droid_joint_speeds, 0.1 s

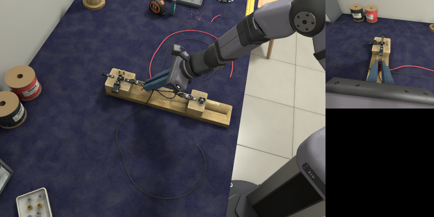R joints 74 54 100 -62 -25 -142, 316 -531 62, 52 -45 -73, -70 -72 -5, 13. Torso joints 820. Camera 612 -29 853, -31 -43 -85, -87 49 7

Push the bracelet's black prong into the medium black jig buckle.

[-0.02, 0.05, -0.05, 0.02, 0.01, 0.00, 1.00, 0.000]
